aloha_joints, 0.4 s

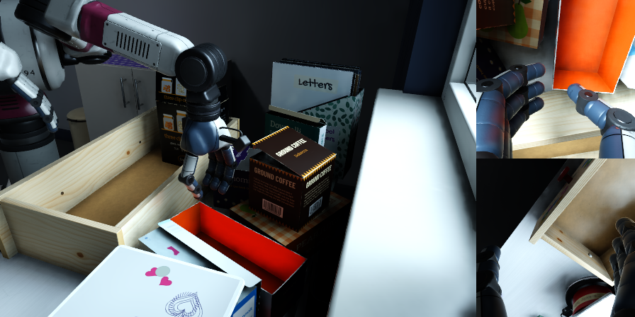R joints 152 1 68 86 -48 -76 -18, 538 71 252, 0 0 -100, 0 100 0, 126, tips 0 -75 145, 23 74 147, 0 74 147, -23 74 147. L joints 135 -14 -58 75 61 -72 67, 684 399 128, 0 0 -100, 45 -89 0, 26, tips 0 23 145, 23 -20 147, 0 -20 147, -23 -20 147. Torso joints 93. Camera 1257 226 495, -82 34 -46, 38 92 0
[2.353, -0.252, -1.015, 1.317, 1.073, -1.264, 1.161, 0.20, 0.000, 0.023, 0.145, 0.023, -0.020, 0.147, 0.000, -0.020, 0.147, -0.023, -0.020, 0.147, 2.656, 0.020, 1.187, 1.508, -0.833, -1.332, -0.315, 1.00, 0.000, -0.075, 0.145, 0.023, 0.074, 0.147, 0.000, 0.074, 0.147, -0.023, 0.074, 0.147, 0.093]

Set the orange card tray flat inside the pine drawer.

[2.297, -0.235, -0.973, 1.320, 1.099, -1.187, 1.139, 0.09, 0.000, 0.016, 0.145, 0.023, -0.012, 0.147, 0.000, -0.012, 0.147, -0.023, -0.012, 0.147, 2.656, 0.020, 1.188, 1.509, -0.833, -1.332, -0.315, 1.00, 0.000, -0.075, 0.145, 0.023, 0.074, 0.147, 0.000, 0.074, 0.147, -0.023, 0.074, 0.147, 0.093]
